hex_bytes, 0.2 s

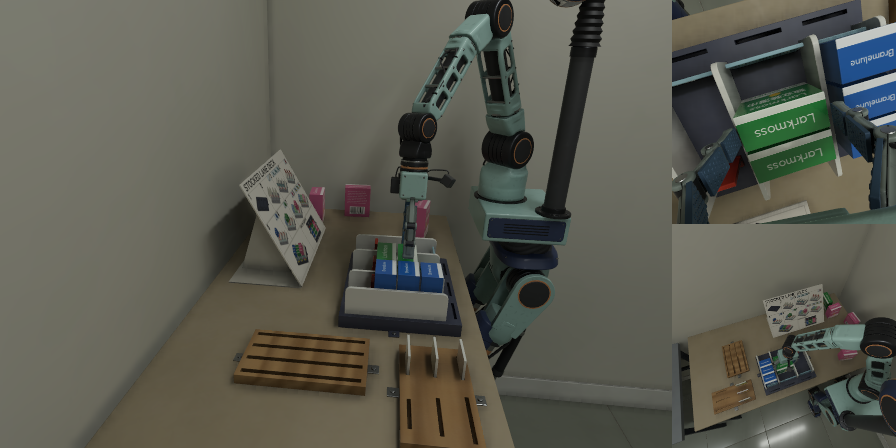R 182 453 1065, -3 99 -13, -12 -13 -98, 110. Base. Camera 570, 1 35 94, 100 -2 0

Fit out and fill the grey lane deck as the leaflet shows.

7AE7716DC80B800785337800800800
